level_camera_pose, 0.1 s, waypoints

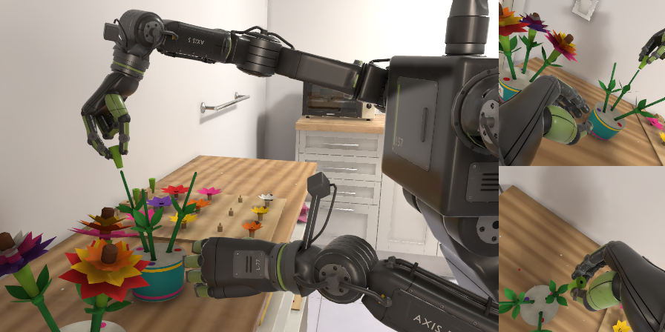R -238 171 822, 29 92 -25, -94 32 8, 9, tips 15 32 125, 25 56 126, 6 57 125, -10 43 56, -22 42 51. L -52 289 642, -36 40 84, 93 16 32, 11, tips 15 -34 124, 21 -60 125, 4 -60 125, -12 -60 122, -28 -62 109. Base. Camera 419, 0 23 97, 100 -1 0
R440543455529592475406532508009t500500500i500500500m500500500r500500500l500500500 L487572411464540584593516532011t500500500i500500500m500500500r500500500l500500500 B500500500

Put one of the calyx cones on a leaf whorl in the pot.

R441544455529592475406532509000t502509498i498493497m499497499l501499501 Li500501499
